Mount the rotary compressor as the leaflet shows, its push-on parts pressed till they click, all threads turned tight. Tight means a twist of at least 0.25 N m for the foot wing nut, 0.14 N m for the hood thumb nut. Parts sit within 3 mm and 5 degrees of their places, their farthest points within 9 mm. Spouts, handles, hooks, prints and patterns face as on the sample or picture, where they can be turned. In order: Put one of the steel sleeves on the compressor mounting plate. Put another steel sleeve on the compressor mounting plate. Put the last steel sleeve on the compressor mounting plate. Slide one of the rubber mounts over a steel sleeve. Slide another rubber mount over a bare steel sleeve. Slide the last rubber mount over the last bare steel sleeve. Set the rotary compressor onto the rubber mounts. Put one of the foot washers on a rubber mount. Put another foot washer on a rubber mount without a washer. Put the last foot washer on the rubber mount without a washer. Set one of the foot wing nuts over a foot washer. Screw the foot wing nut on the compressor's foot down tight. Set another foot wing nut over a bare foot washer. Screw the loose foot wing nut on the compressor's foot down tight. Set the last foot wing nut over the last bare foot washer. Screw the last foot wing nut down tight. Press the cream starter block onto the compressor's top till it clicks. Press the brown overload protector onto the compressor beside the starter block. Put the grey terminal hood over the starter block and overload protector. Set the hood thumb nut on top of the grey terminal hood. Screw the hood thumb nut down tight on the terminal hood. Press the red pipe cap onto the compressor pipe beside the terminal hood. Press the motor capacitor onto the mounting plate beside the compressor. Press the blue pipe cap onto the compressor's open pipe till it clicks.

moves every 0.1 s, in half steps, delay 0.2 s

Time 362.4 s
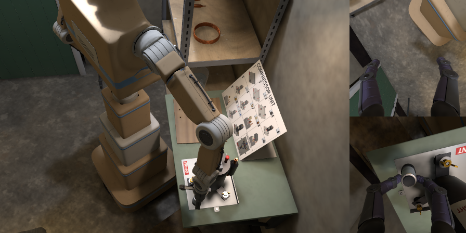C557 R538831356500600502513498599027t500480644i500523646e539706369 L406864554502600509487509401126t500574646i500427647e385747523

hold
R500492502
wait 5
Rt500521491i500468486
R500490502t500499500i500499500
Rt500498500i500502500
R498488501t500497500i500504500
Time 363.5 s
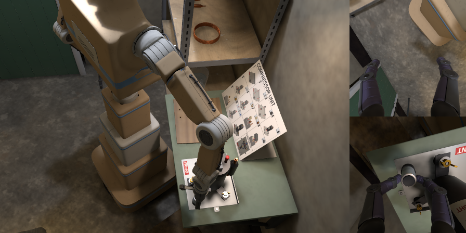C557 R538831356500600502513498599028t500479645i500524647e539706369 L406864554502600509487509401126t500574646i500427647e385747523

R498480501t500492500i500508499
R498474501t500490501i500508500
R500472500i500505500
R500472502
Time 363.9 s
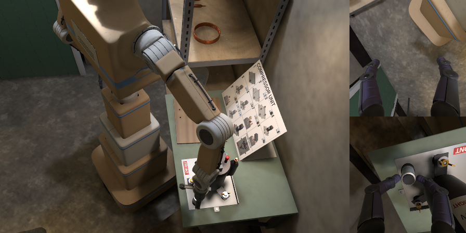C557 R538828356500600502513498599045t500470645i500531646e539702368 L406864554502600509487509401126t500574646i500427647e385747523

R500482502t500499500
R500490502
hold
hold
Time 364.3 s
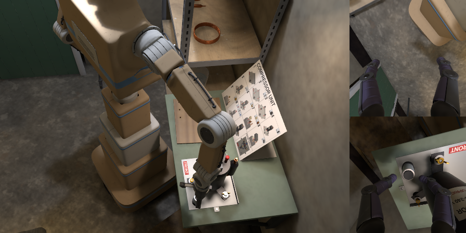C557 R538824356500600502513498599050t500467646i500533647e539699367 L406864554502600509487509401126t500574646i500427647e385747523

R489478520500496498500t500506500i500494500
R479460542499492496500t500504499i500494499
R471460571500486494500t500517495i500474492
R468476593500482494500t500504500i500495500
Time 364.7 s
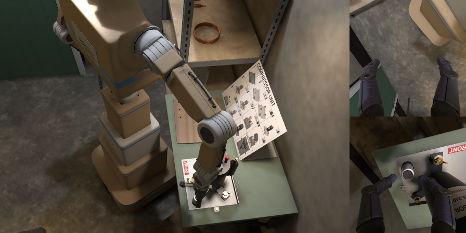C557 R537821359501600502512498599044t500470646i500531647e539694365 L406864554502600509487509401126t500574646i500427647e385747523

R473488605498480493500t500502502i500499502
R483496607497480495500t500504500i500494500
R497502609499480498500t500521492i500471487
R509506610500480500500t500499501i500503501
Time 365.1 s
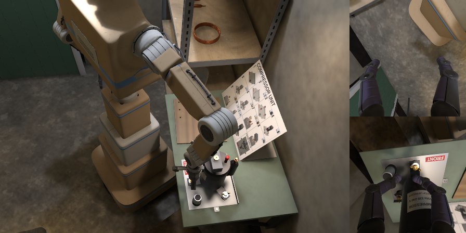C557 R531817378506600501498500600028t500477646i500521646e540694366 L406864554502600509487509401126t500574646i500427647e385747523

R520510608500480502500e528540536
R529512606498480501500e537544551
R536512602497480503500t500496501
R541514599497480503500
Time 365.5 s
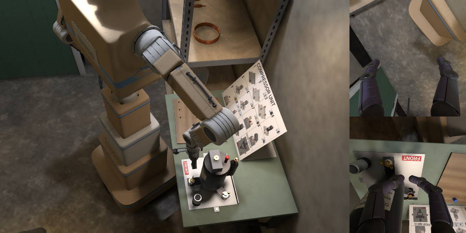C557 R535820404506600501481500598025t500478646i500520646e545702373 L406864554502600509487509401126t500574646i500427647e385747523

R547516599499480504500
R550516595499480504500
R552518594500480502500
R554518594498480501500
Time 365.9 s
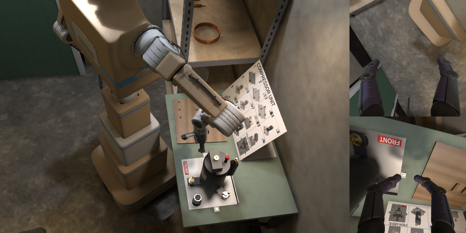C557 R543823422504600501469500595028t500477646i500522647e552711388 L406864554502600509487509401126t500574646i500427647e385747523

R553518590498480501500e526526593
R555518591500480502500
R554516586500480502500
R551516583500480502500
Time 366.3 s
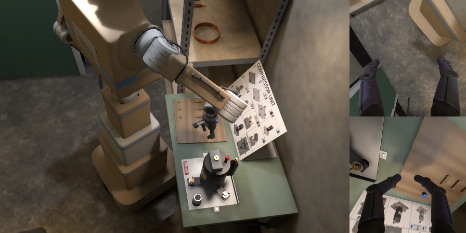C557 R555828442502600500455501589028t500477646i500522647e557717406 L406864555502600509487509401126t500574646i500427647e385747523

R543514573500484500500
R538512563500486500500
R531508549500490500500
R522504536500492500500
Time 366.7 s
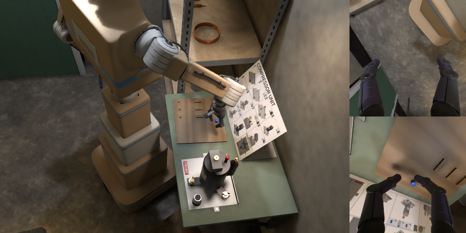C557 R566831458500600500443500583028t500477646i500522647e557721425 L406864555502600509487509401126t500574646i500427647e384747523

R512502519
hold
hold
hold
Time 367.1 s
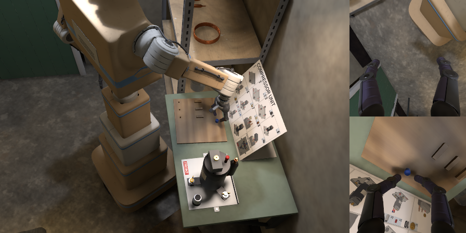C557 R570833465499600500439500580028t500477646i500522647e556722431 L406864555502600509487509401126t500574646i500427647e384747523

hold
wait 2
R497498497
hold
hold
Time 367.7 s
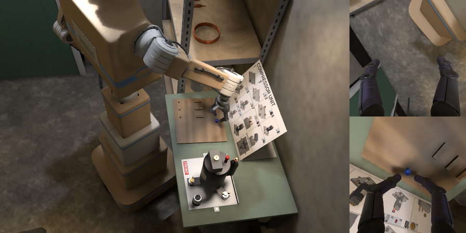C557 R570833465499600500440500580028t500477646i500522647e556722431 L406864555502600509487509401126t500574646i500427647e384747523

hold
hold
R498498500
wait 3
R497512497
R497526497500500498500
R497528497
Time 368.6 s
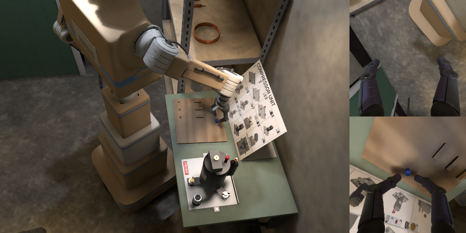C557 R570834465499600500440500580028t500477646i500522647e555723432 L406864555502600509487509401126t500574646i500427647e384747523

R499522498
hold
hold
R500498500
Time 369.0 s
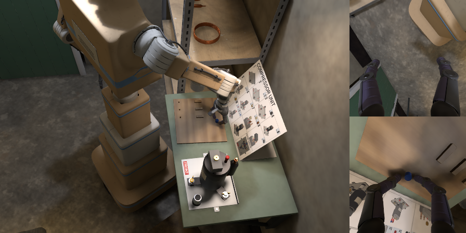C557 R570839464500600500440500580028t500477646i500522647e552726434 L406864555502600509487509401126t500574646i500427647e384747523

hold
hold
Rt500505500i500495500
hold
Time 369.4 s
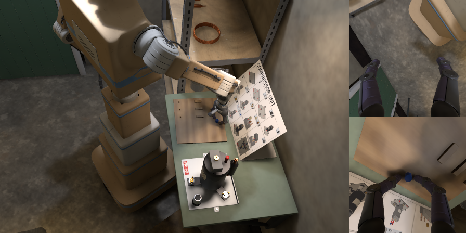C557 R570839464500600500440500580028t500477646i500522647e552726434 L406864555502600509487509401126t500574646i500427647e384747523

Rt500505500i500495500
Rt500505500i500495500
Rt500505500i500495500
Rt500505500i500495500
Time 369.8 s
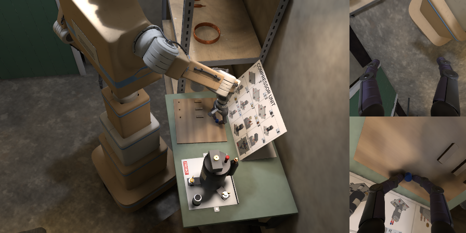C557 R570839464500600500440500580016t500483646i500516647e552726434 L406864555502600509487509401126t500574646i500427647e384747523

Rt500503499i500494498
Rt500509496i500486494
Rt500515493i500477489
Rt500516492i500477488
R498494500t500516493i500476489
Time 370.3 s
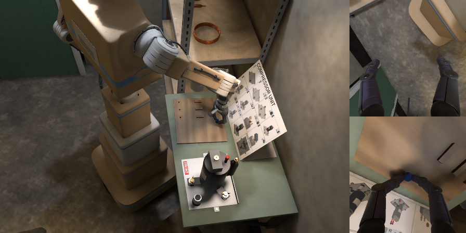C557 R570839464500600500440500580012t500486646i500514647e552726434 L406864555502600509487509401126t500574646i500427647e384747523

R498486500t500511495i500484493
R499474498t500507497i500490496
R497456487
R500442469
